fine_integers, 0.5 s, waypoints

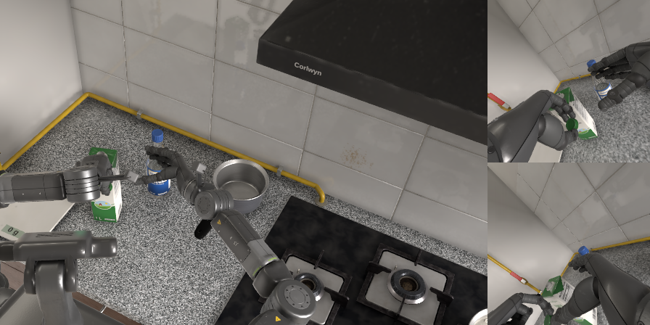R 527 193 247, -30 94 -17, 95 31 0, 96, tips 15 -10 124, 21 103 125, 4 104 126, -13 105 122, -28 103 103. L 450 256 214, 25 3 -97, -79 -57 -22, 18, tips 15 -28 124, 24 -61 125, 6 -62 125, -10 -42 56, -22 -42 51. Camera -335 -406 1330, 65 26 -71, 44 -89 8
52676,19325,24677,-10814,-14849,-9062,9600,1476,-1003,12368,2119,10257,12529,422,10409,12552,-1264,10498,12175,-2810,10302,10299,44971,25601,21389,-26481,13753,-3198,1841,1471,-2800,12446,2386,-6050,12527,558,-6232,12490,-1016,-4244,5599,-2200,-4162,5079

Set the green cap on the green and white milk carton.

53156,24018,25177,-10817,-14840,-9059,9600,1478,-1012,12411,2117,10350,12534,423,10444,12504,-1256,10441,12156,-2825,10363,10294,49695,29590,27389,-28909,10745,-1409,443,1754,-5559,11425,2149,-4758,12035,527,-5030,11910,-1063,-4195,5659,-2126,-4077,5145
